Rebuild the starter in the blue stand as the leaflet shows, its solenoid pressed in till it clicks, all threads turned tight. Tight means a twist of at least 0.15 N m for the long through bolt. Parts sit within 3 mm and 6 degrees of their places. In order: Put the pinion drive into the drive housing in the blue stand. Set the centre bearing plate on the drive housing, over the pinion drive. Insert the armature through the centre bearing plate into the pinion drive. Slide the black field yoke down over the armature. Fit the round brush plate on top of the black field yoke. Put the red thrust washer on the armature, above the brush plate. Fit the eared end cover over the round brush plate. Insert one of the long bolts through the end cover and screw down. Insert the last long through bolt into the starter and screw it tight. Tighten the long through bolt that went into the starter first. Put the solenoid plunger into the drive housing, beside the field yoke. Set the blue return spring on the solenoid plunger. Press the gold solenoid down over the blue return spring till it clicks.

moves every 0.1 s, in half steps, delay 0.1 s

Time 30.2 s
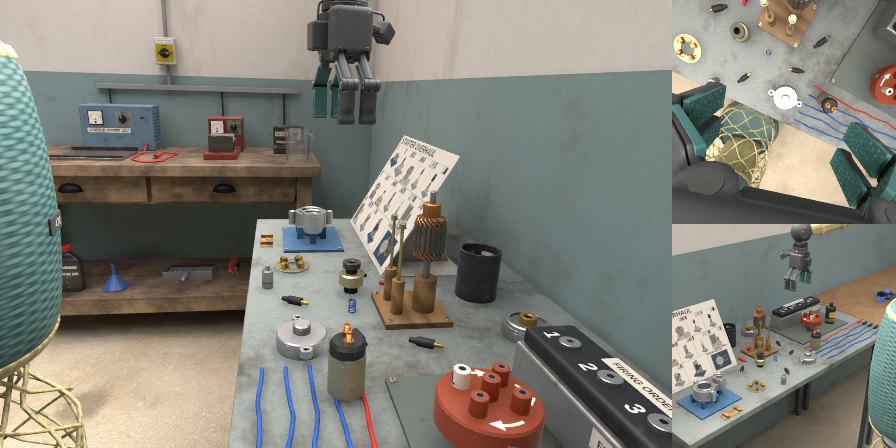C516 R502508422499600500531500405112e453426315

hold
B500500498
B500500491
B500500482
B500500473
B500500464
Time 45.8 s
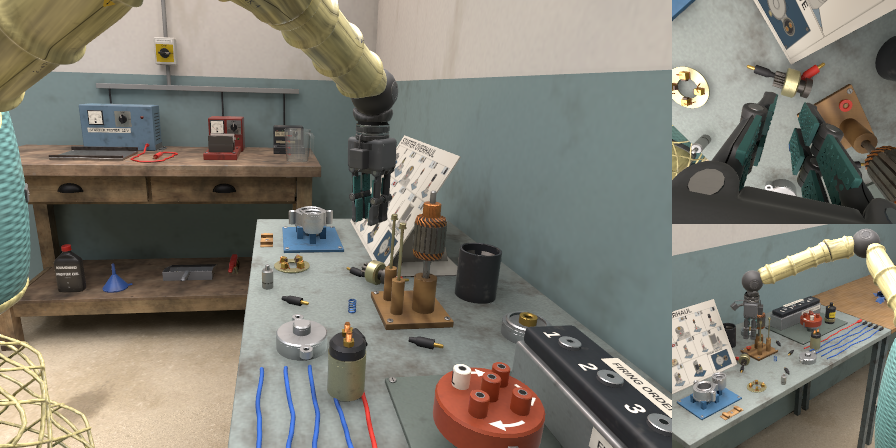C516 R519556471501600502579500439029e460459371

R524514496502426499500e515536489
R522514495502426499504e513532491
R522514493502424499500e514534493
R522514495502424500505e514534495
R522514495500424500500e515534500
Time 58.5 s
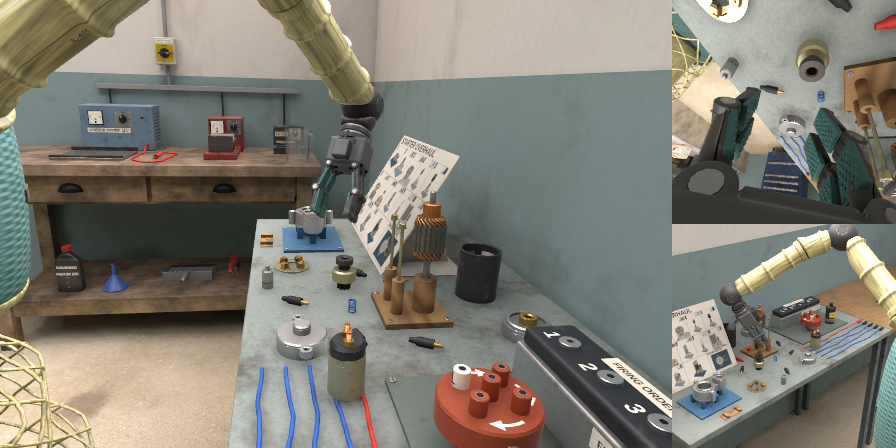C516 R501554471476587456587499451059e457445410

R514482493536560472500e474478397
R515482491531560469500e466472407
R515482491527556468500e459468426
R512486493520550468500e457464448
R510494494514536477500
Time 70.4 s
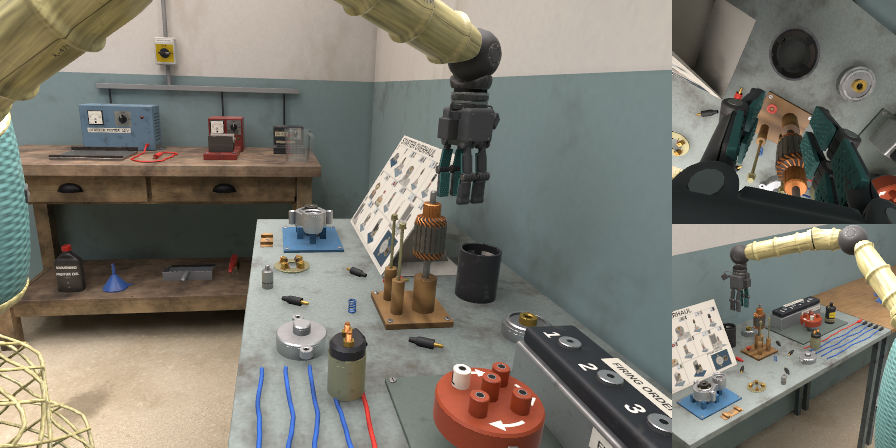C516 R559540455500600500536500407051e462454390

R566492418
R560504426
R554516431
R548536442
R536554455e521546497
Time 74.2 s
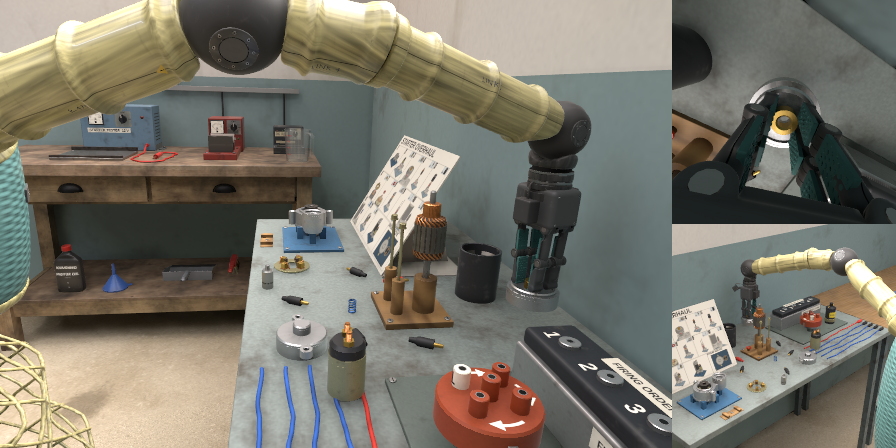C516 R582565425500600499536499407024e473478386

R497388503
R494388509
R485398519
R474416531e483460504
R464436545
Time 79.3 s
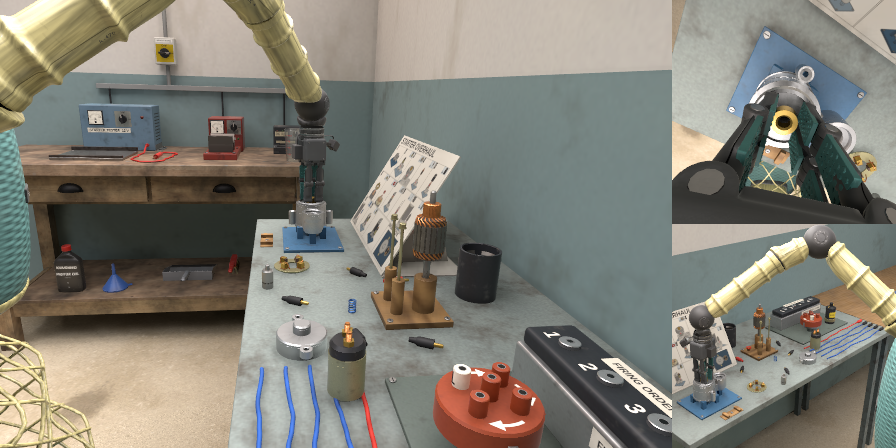C516 R485565548500600499536499407027e447444452

hold
hold
hold
R500480498
R501462494
R506460483500502500500
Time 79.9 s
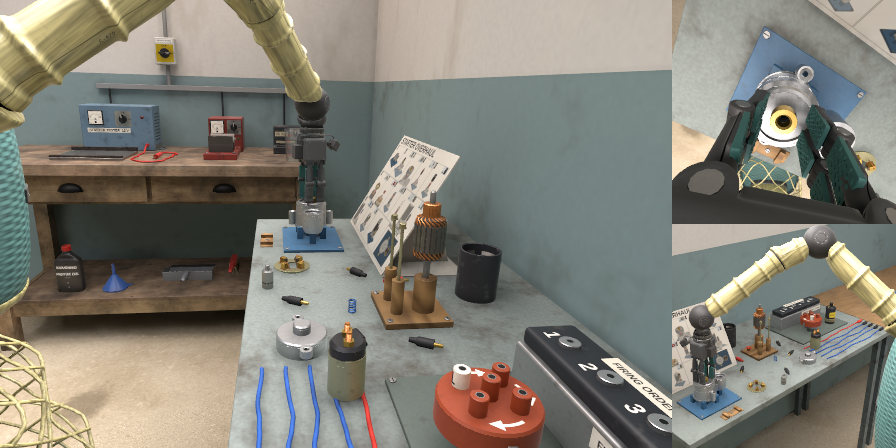C516 R485563547500600499536499407042e446443452

R516468469500504500504e505486464
R530474446500506500500e511486447
R541476426500508500506e510484435
R547472413500508500500
R546470408500510502503
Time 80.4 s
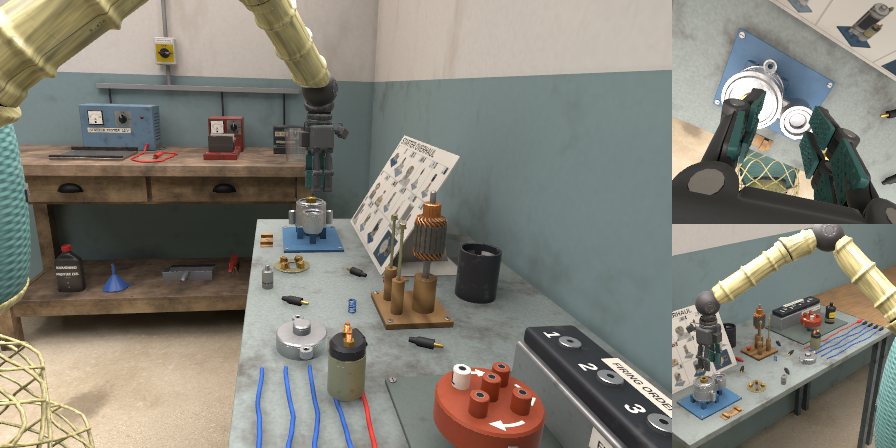C516 R491555536500600499531499405050e447438440

R548470407500510500500
R548472409500510500503e504488425
R550470409498510500500e504492425
R550470407498510500503e503494429
R550470407500510500500
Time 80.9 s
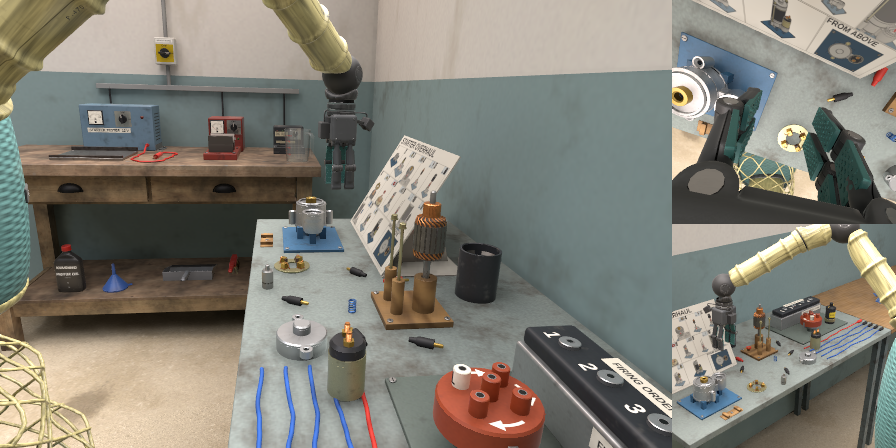C516 R504547511499600500523500403057e448434419

R548470409500510500504
R548470409498510500500
R548472409498510500503e497500437
R550470409498510500500e500506434
R550472409500508500503
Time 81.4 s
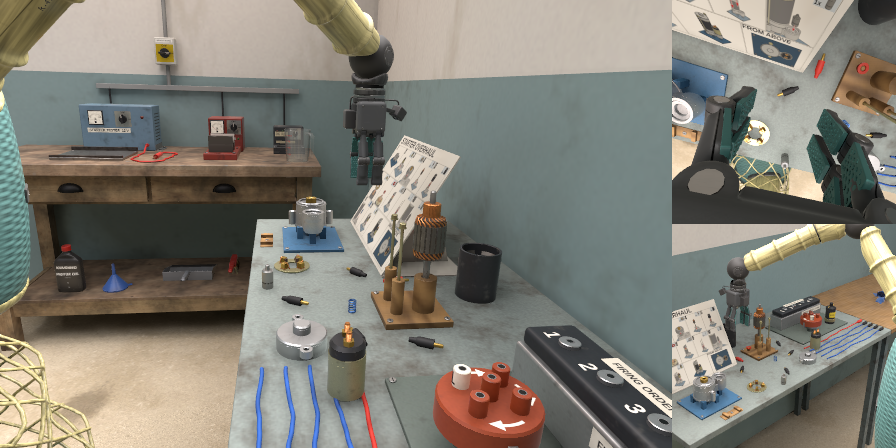C516 R517539486499600500513500401067e447433400

R547470411500508500500
R547470411498510500503
R547470411498510500500e496508450
R548472409498510500503e498512450
R547474411500510500500e499510456
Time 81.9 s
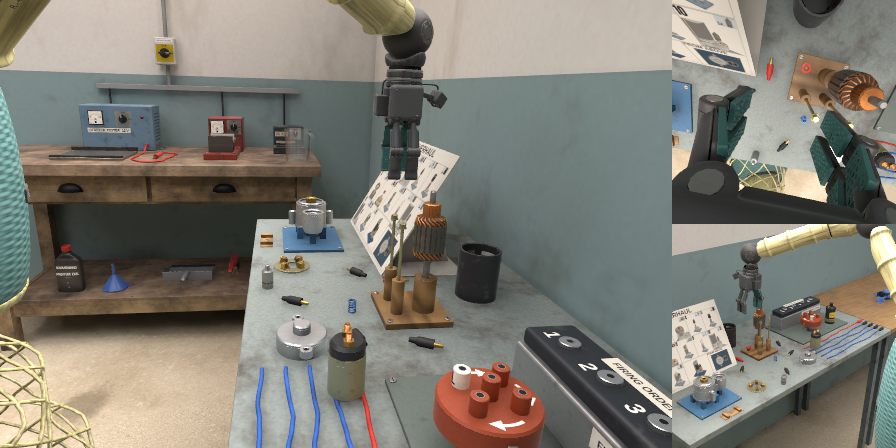C516 R531531461499600500505500400073e446435384

R542476422500508500500e499508465
R531484442498506500500e500508475
R521498458498506500500e502510484
R512514478e504508493
R506522491e507508498
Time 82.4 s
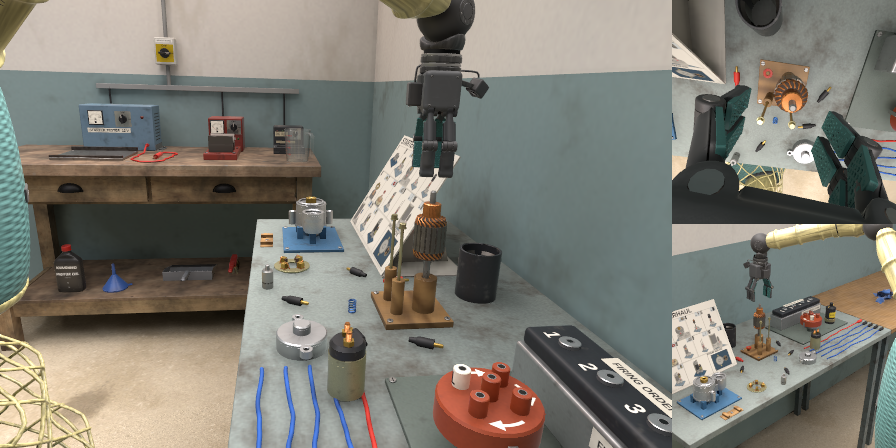C516 R541527442499600500498500400076e446437375

R502516499
hold
hold
hold
hold
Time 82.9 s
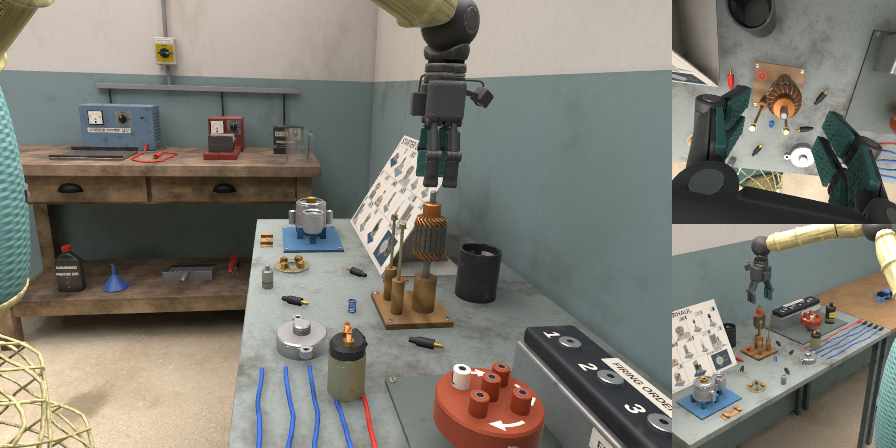C516 R542530441499600500497500400076e447439374

R498518501
R498538500498500500500
R498552500
R500556502
R500560502e517522498
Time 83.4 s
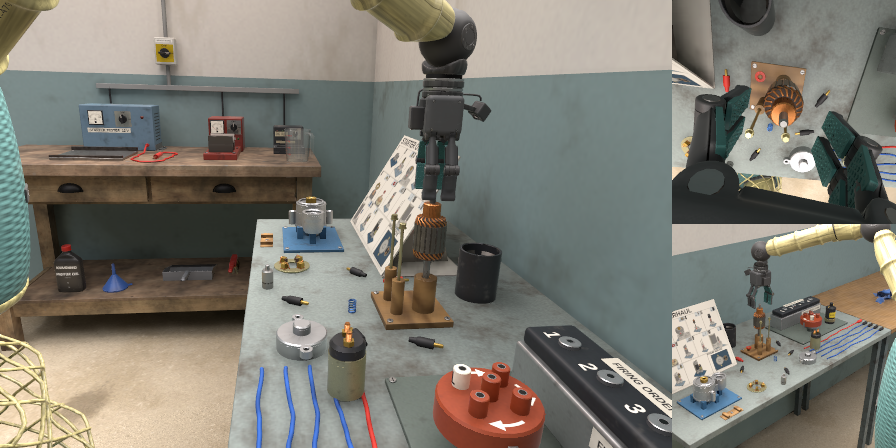C516 R542537441499600499497499400076e448440375

R498560501
R498554500
R498546500
R498532501
R500520502
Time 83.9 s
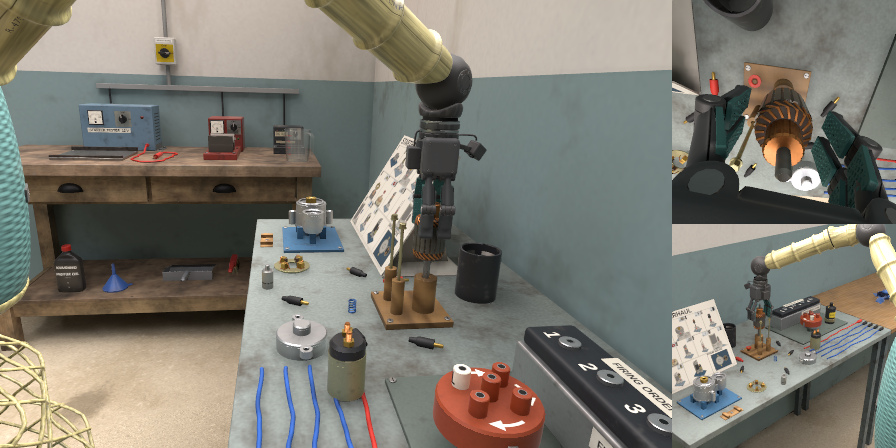C516 R542553440499600499497499400076e453445376

R500510502
hold
hold
R498496500500500500460
R498498500500500500460
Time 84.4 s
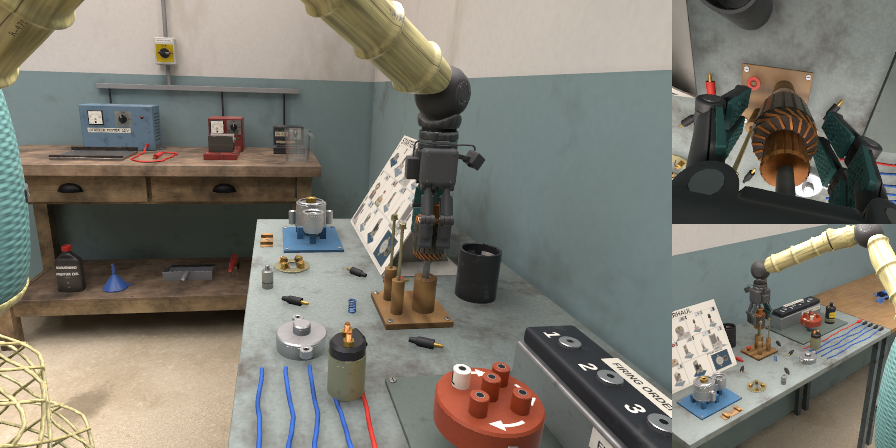C516 R542556441499600499497499400076e453446377

R498498500500500500460
R500500502500500500460
R500498502500500500490
R500498502500500500490
R500498502500500498490
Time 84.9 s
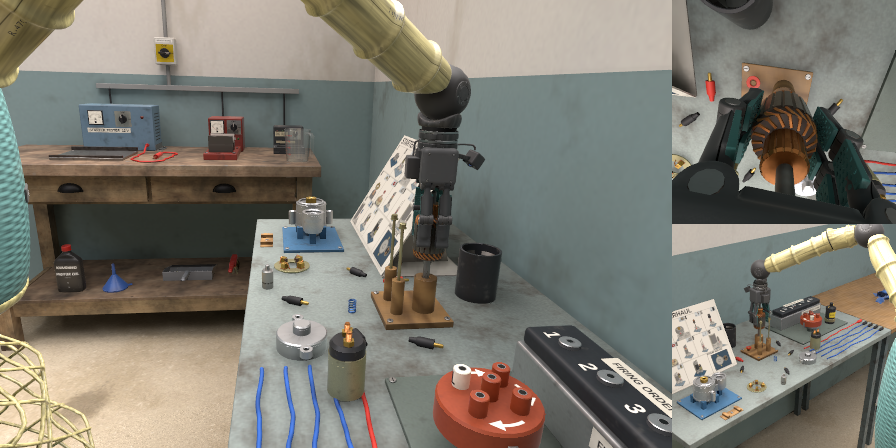C516 R542555441499600499497499400053e453446377

hold
hold
hold
hold
R498474500e495498488
R498448500
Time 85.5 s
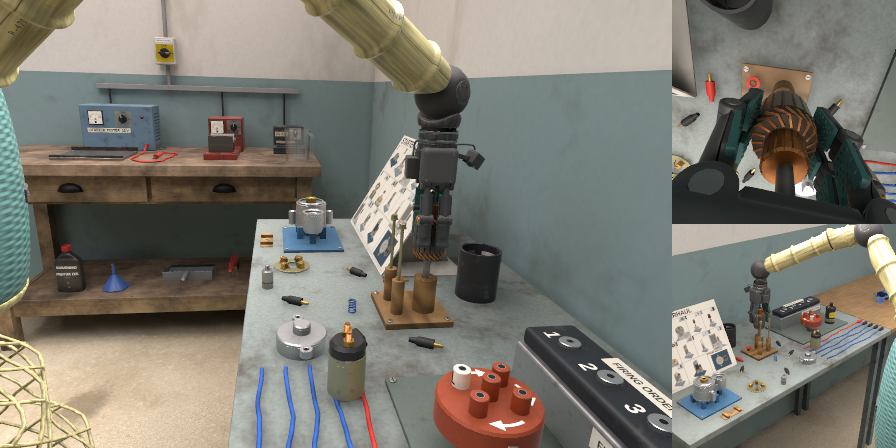C516 R542555441499600499497499400053e453446377

R498418501
R497396505
R493408511
R490432516e487482501
R483460529
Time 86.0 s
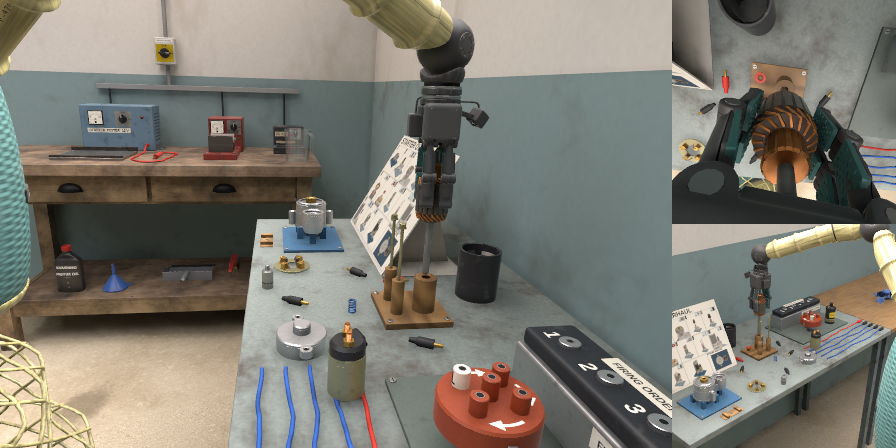C516 R541537441500600499497499400053e448440376

R476474546
R461480573500500500500
R448478592e495478546
R442476601
R442478599
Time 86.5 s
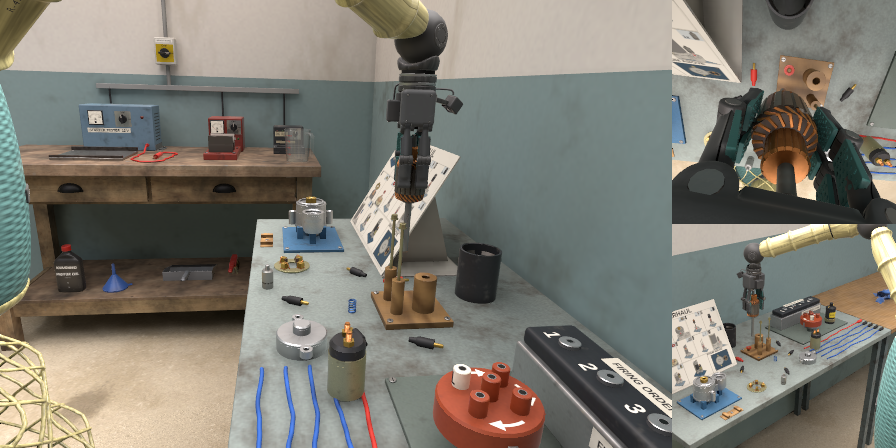C516 R533533458499600499497499400053e446435383

R447480594e492480556
R450484591e495486554
R447482594
R445480597
R444476599e488484563
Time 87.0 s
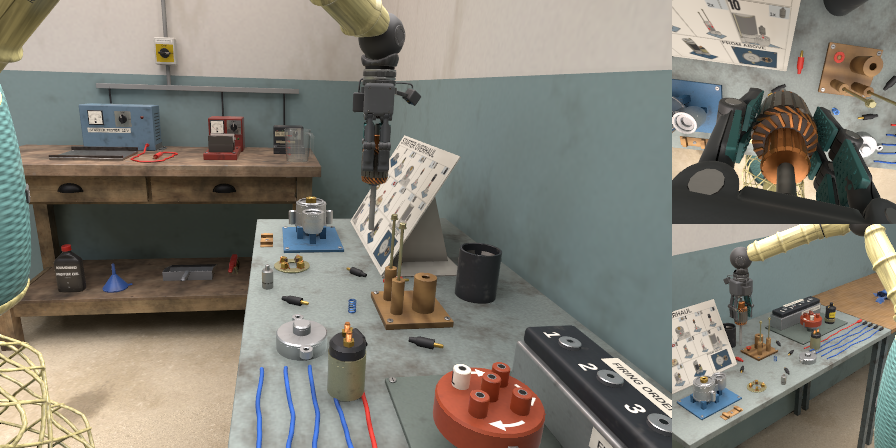C516 R519531485499600499497499400053e444430399

R445478597
R447482594
R447482594e488492565
R447480596
R447480596
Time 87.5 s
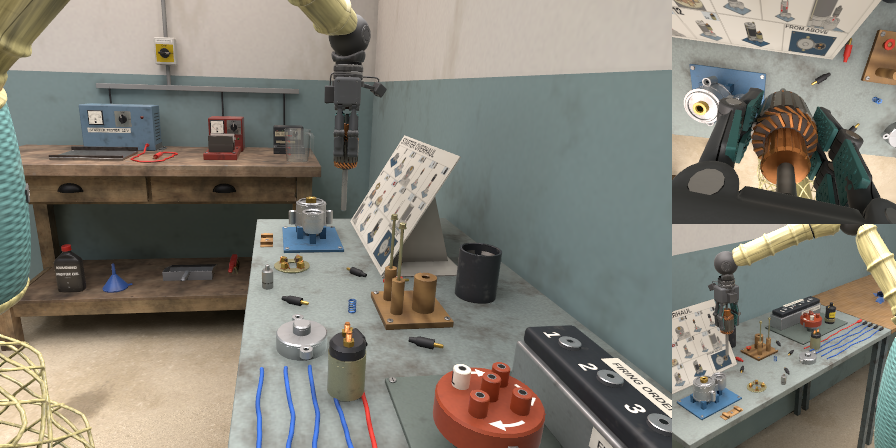C516 R504528511499600499497499400053e440426417

R447480594e483498568
R447480596
R448482592
R449482588
R457484572e487506552
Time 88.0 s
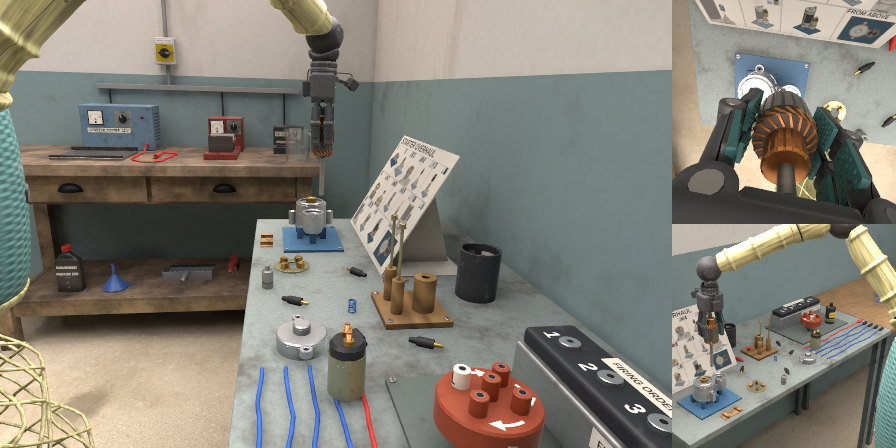C516 R491526537499600499497499400053e435426437

R470488554
R484500531
R492506515
R495502503
hold
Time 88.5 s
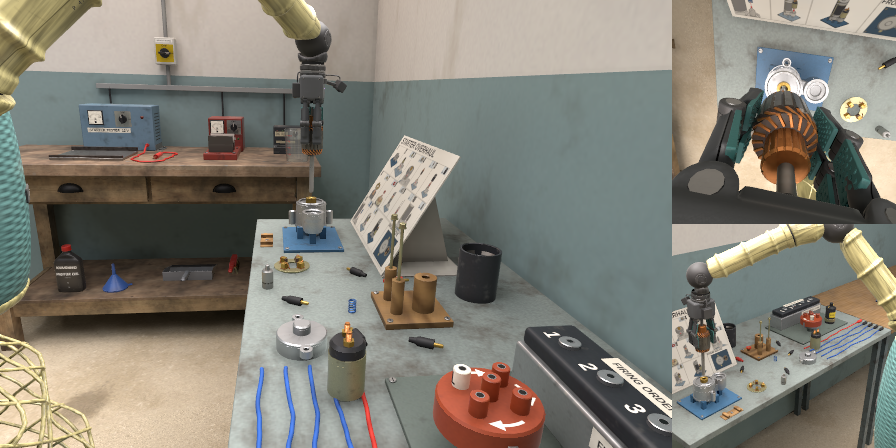C516 R485527548499600499497499400053e433428447

hold
hold
R498490500
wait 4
R496502499
R497514497498500500500
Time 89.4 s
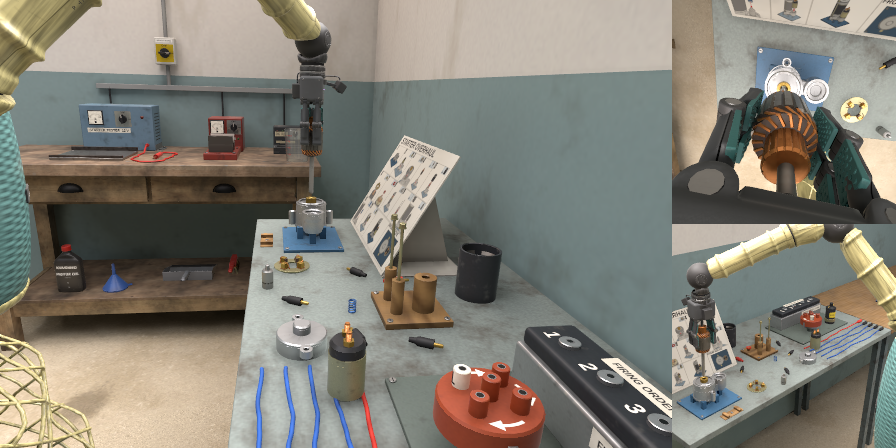C516 R485528548499600499497499400053e433428447

R497518497
R498516500
R498514500
R498514500
R498516500
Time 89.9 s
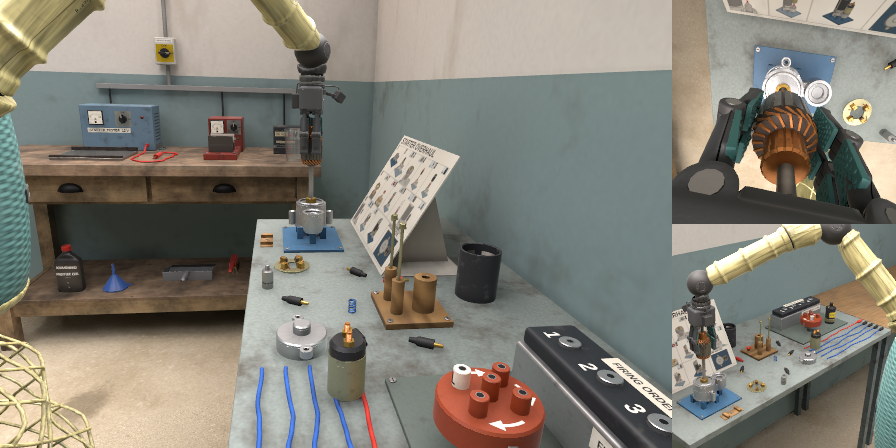C516 R485534548500600498497498400053e434429449

R498520500
R496530499e513512505
R497538497
R499544498
R498540500
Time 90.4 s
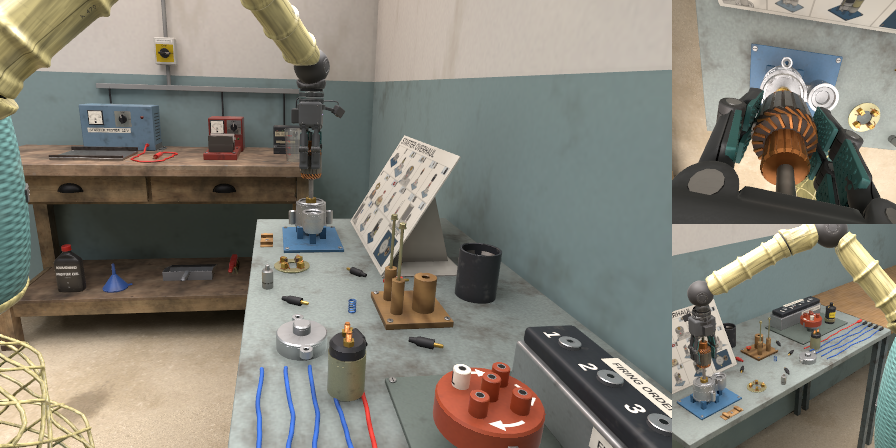C516 R484544548500600498497498400053e437432451

R498528500
R498514500
R498508500
R498504500
R498498500
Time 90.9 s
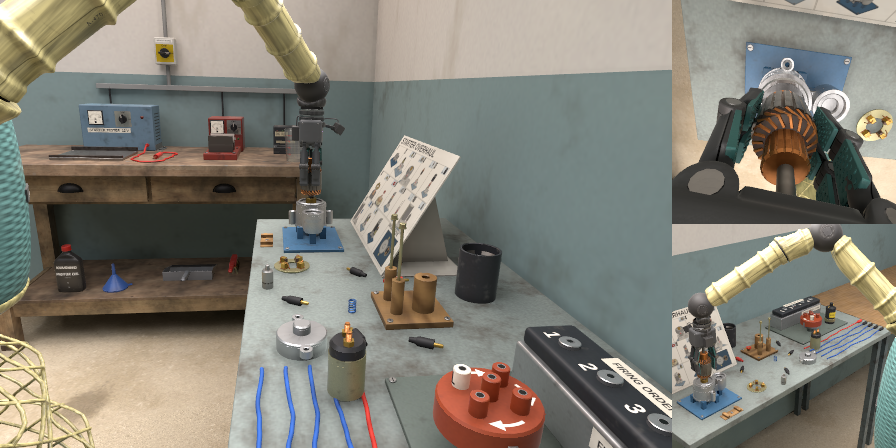C516 R484554547499600498497498400053e438436454

hold
hold
R498498500500500498516
hold
hold
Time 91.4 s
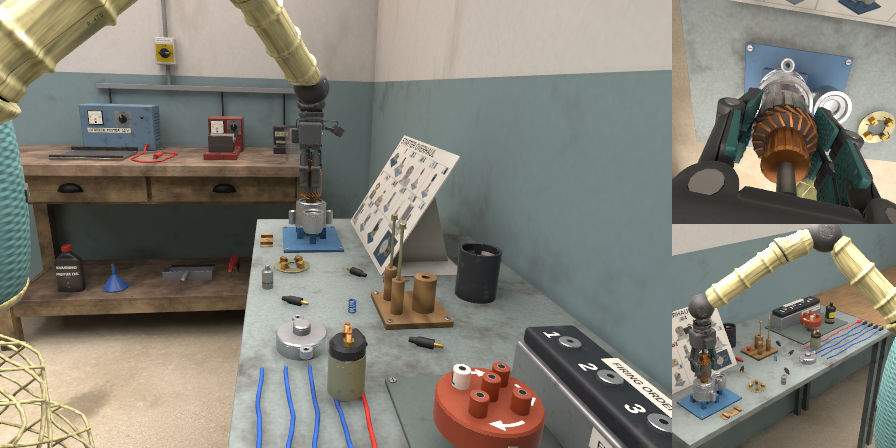C516 R484555547500600498497498400061e438436454

hold
hold
R498502500
hold
hold
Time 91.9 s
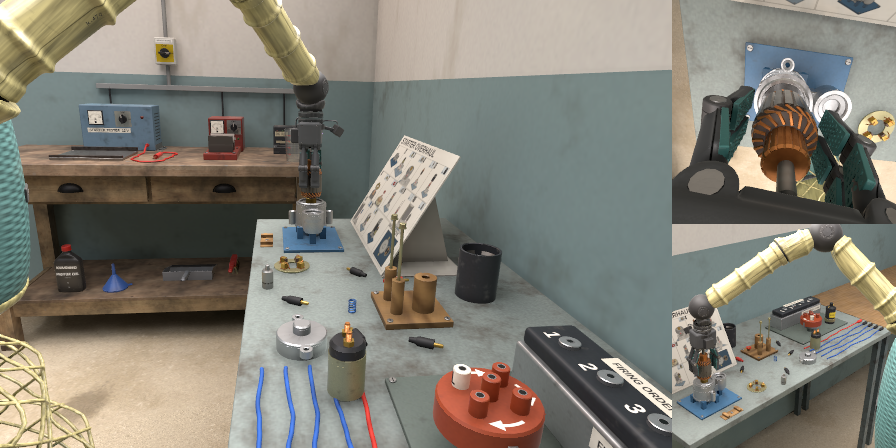C516 R484555547500600498497498400070e438436455

hold
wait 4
R500476500e500496490
R500450500
R502426499
R505414497
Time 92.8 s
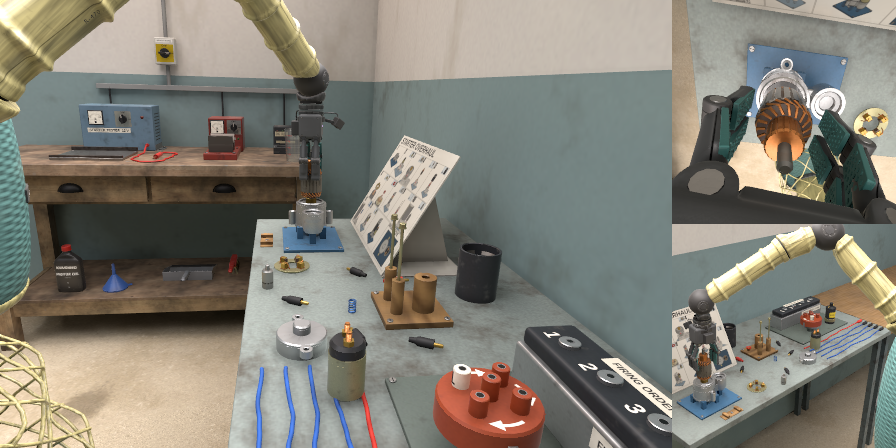C516 R485548547500600498497498400070e438434453

R514418487
R525430473500502502504e501484463
R544446457500504502500e511492457
R559460447500508500505e515496456
R568472437500510500500
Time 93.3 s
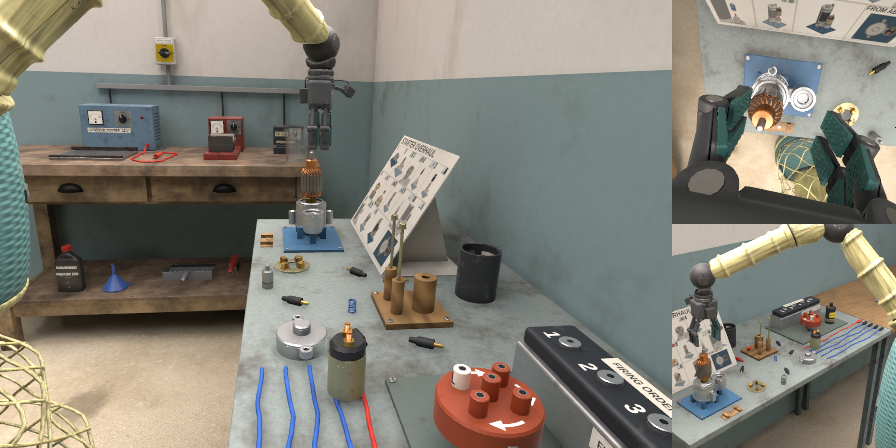C516 R494528539500600499494499400078e437428442

R573478430500508500503
R578482427500508500500
R578482427500508500503e524510454
R576482428500508500500e526512455
R576482426500508500503e523514458
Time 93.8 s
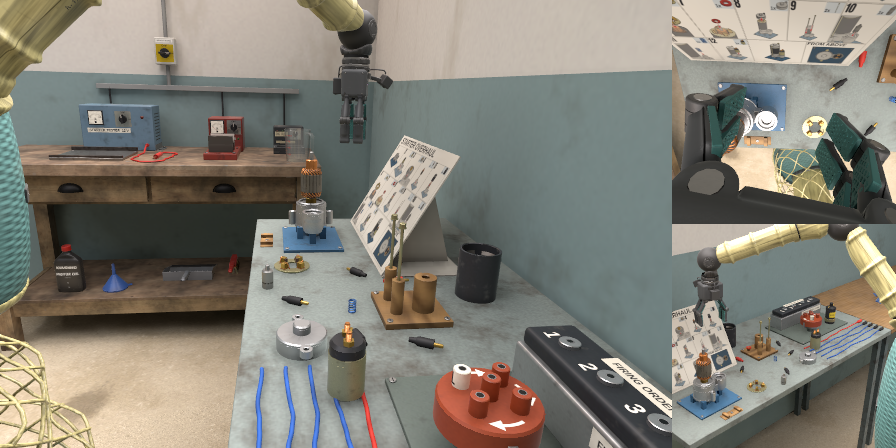C516 R512524521499600499487499401084e441430432

R576482426498508500500e521514464
R576482428498508500503e520516468
R576482428500508500500e522518468
R576482428500508500503e522520470
R578482427500510498500e523522475
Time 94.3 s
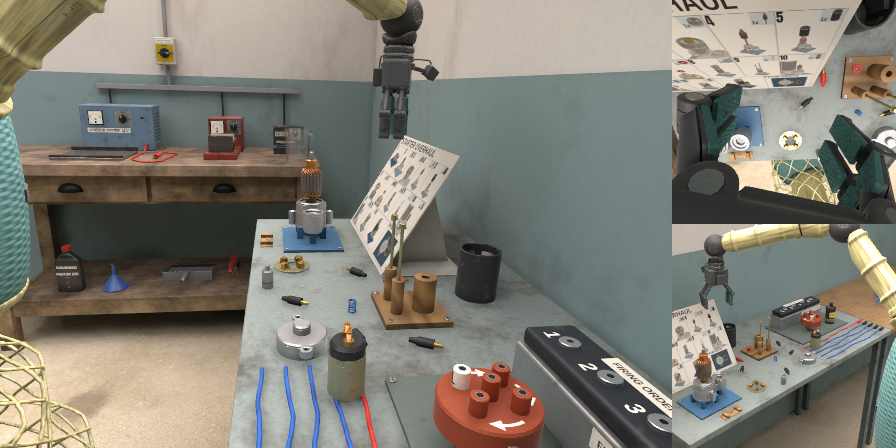C516 R533519501498600499479499402093e448434421

R576482428499510498503e522524479
R576482428498508500500
R576482428500508500503
R576484428500508498500
R576490428500508498504
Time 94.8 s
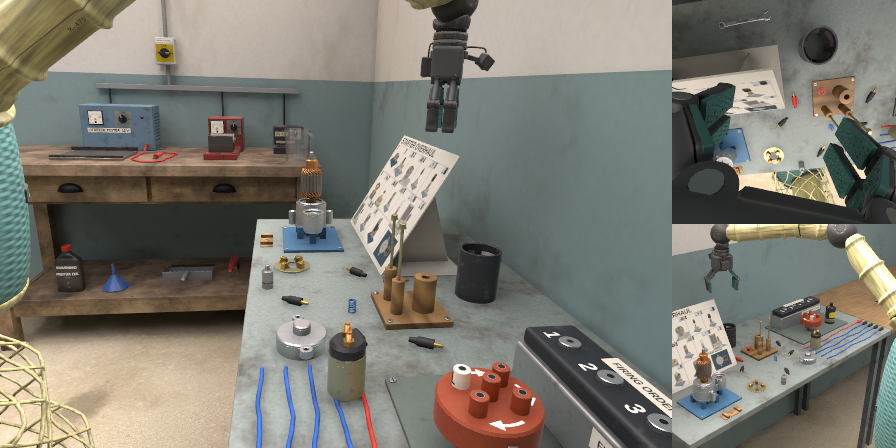C516 R555514481499600500471499404100e454441415

R568504437498510500500e533544494
R557524446498510500500e531544493
R546544458
R533558467
R521572481
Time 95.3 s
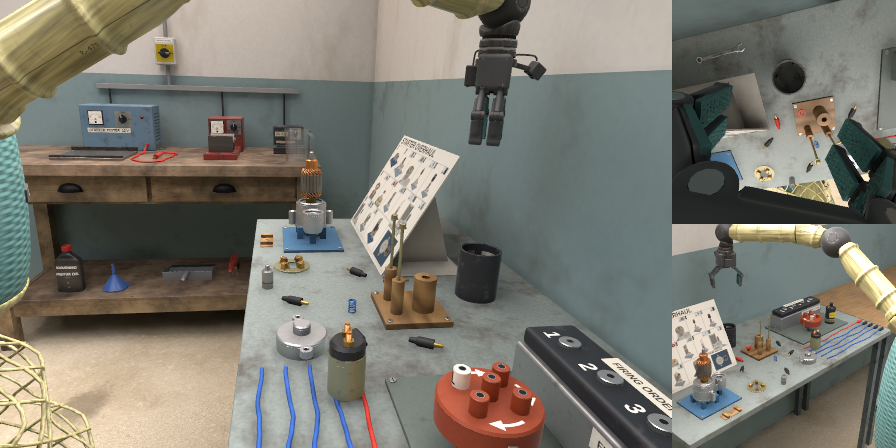C516 R571520466498600500465499406104e462453414

R511582490
R503588497
R500586500
R498586501e515528491
R498586501
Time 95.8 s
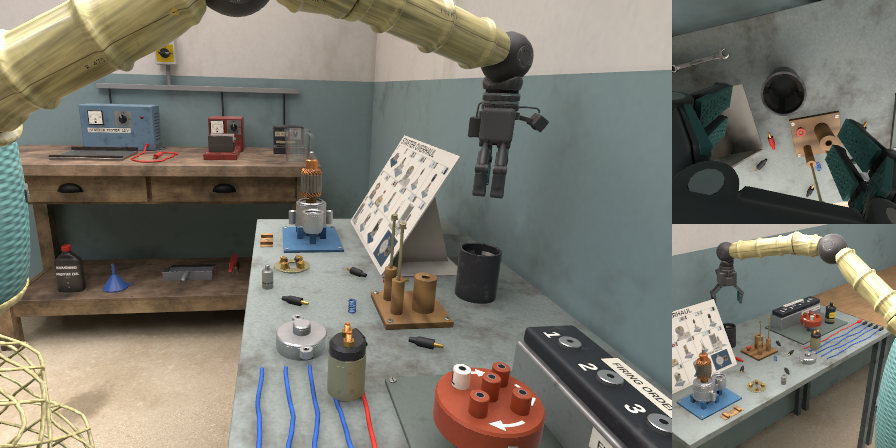C516 R573543463499600499465499406104e466460413

R498582500
R498578501
R500560502
R500540500
R498518500
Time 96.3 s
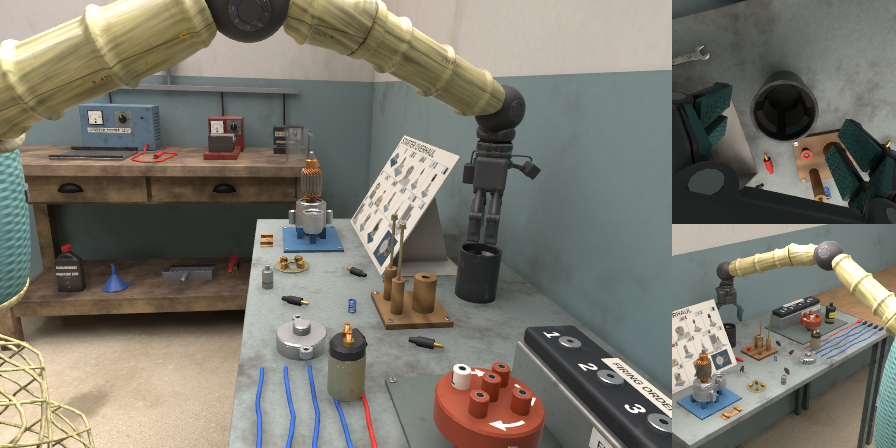C516 R573563463499600499465499406104e470468412

R498504501
hold
hold
R498516501
R496532499
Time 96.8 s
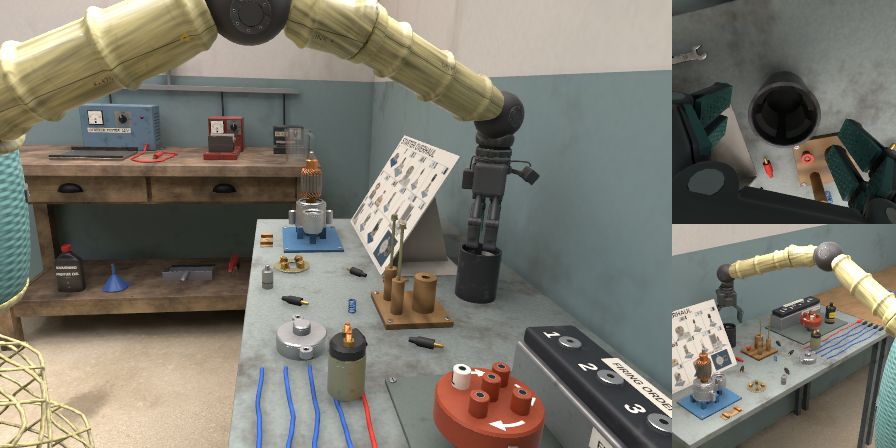C516 R573565464499600499465499406104e471469413

R496540499e508518494
R498536500
R500526502
R500516502
R498508501
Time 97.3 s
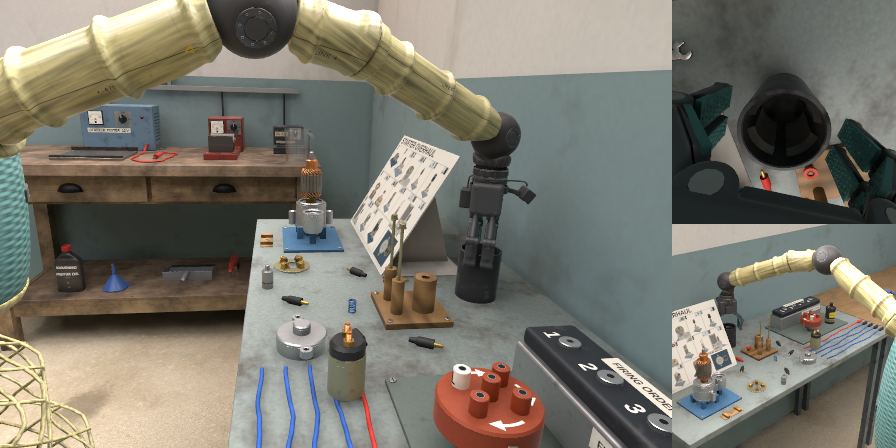C516 R572574463499600499465499406104e472473412

R498502500
hold
R500498500500500500460
R500498502500500500460
R498498501500500500460
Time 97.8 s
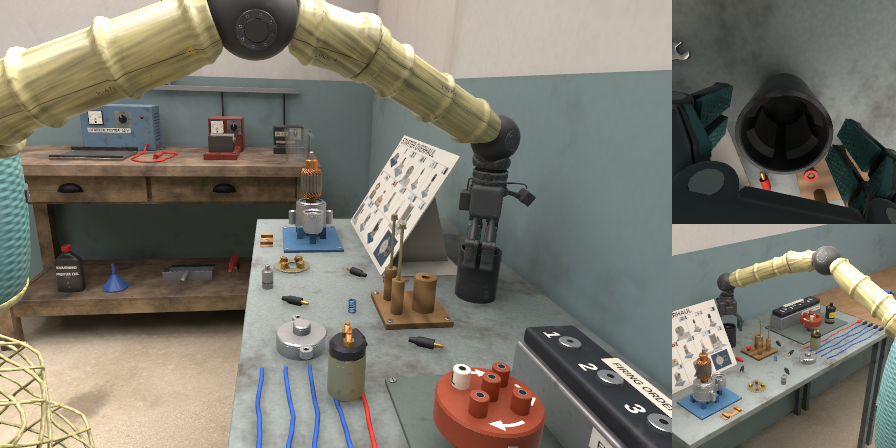C516 R572575463499600499465499406099e472473412

R498498500500500498460
R500498500500500498490
R500498500500500500490
R500498502500500500490
hold
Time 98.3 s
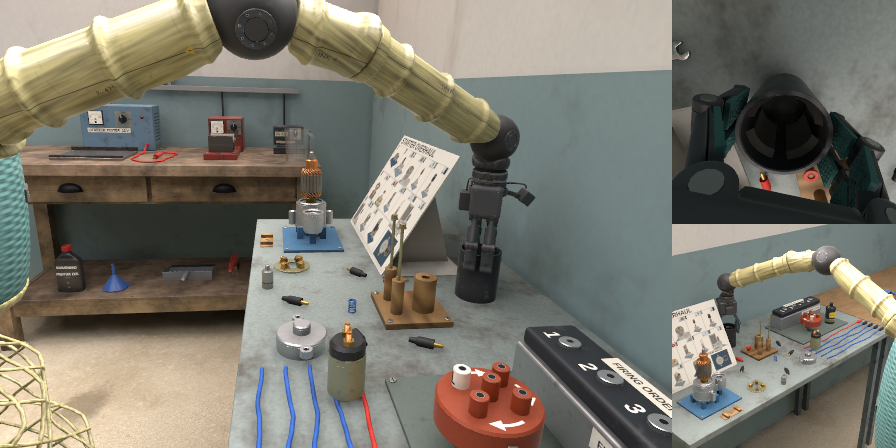C516 R572575463499600499465499406079e472473413

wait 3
R498474500
R498446500
R498410501
R497380503
R497370503e482458491
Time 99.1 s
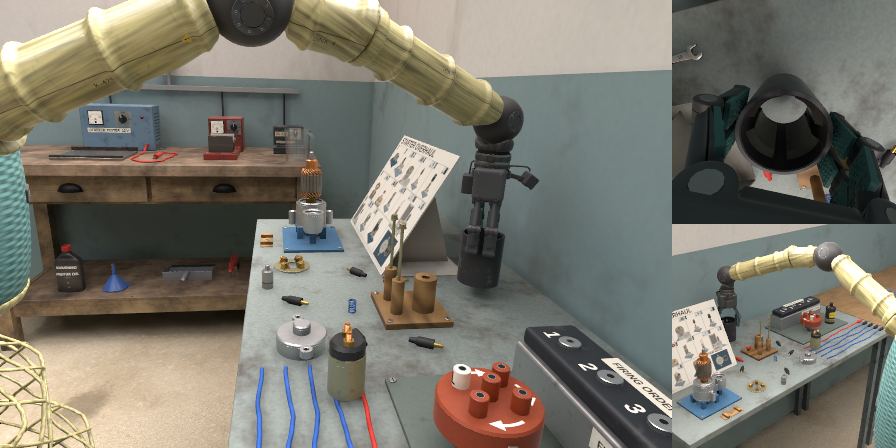C516 R572564463499600499465499406079e471469412

R498376501e482462489
R498382500e482462499
R500380502
R497378505
R493380504
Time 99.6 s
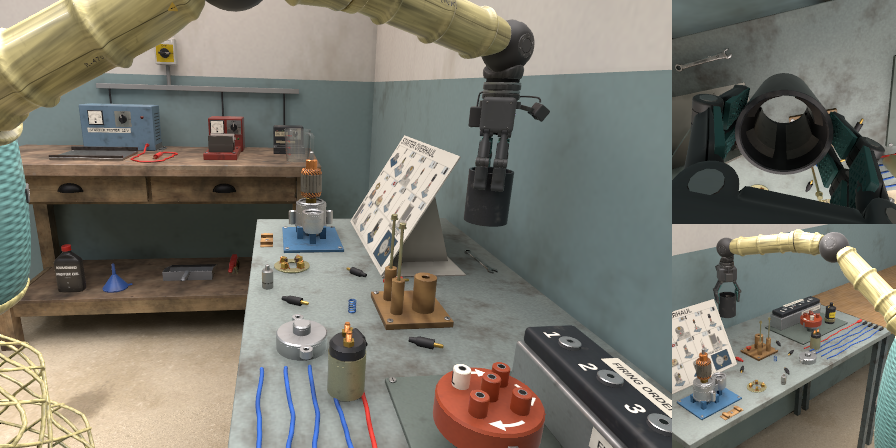C516 R573533464499600499465499406079e466458412

R486386507
R474398514
R457414524500498500500e473458493
R442432533500496500500e468454486
R426454541500492500500
